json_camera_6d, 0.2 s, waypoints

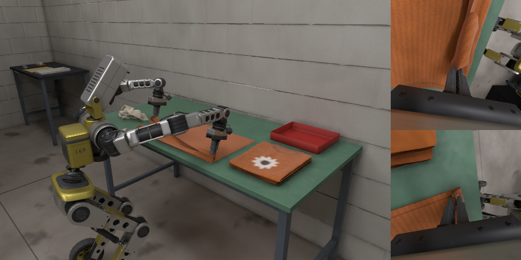R 89 114 1513, -21 97 13, -69 -5 -72, 7. L -245 -84 1863, -14 97 21, -70 5 -71, 3. Base. Camera 1506, -2 -93 -36
{"right": {"position": [0.089, 0.114, 1.513], "rotation": [0.695, 0.244, -0.677, -0.688, -0.048, -0.724], "gripper": 0.007}, "left": {"position": [-0.245, -0.084, 1.863], "rotation": [0.695, 0.249, -0.674, -0.704, 0.049, -0.708], "gripper": 0.003}, "base": [0.000, 0.000, 0.000]}

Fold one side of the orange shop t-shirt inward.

{"right": {"position": [0.092, 0.116, 1.517], "rotation": [0.695, 0.248, -0.674, -0.686, -0.052, -0.726], "gripper": 0.008}, "left": {"position": [-0.230, -0.074, 1.882], "rotation": [0.696, 0.248, -0.674, -0.701, 0.029, -0.712], "gripper": 0.001}, "base": [0.000, 0.000, 0.000]}
